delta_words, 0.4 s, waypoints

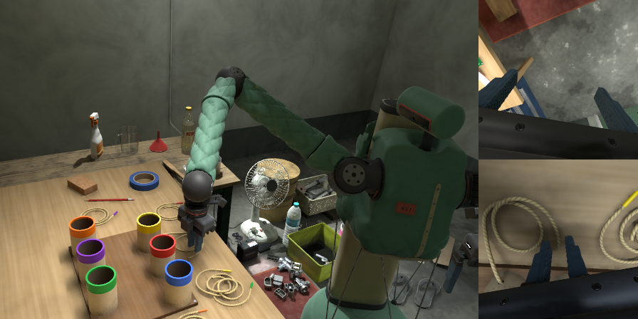R -60 799 958, 0 100 0, 73 0 -68, 20. L 549 574 617, 0 100 0, 100 0 -5, 110. Camera 833, 4 46 89, 100 -9 0

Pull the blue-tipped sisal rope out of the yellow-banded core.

R down 36 away 1 L left 1
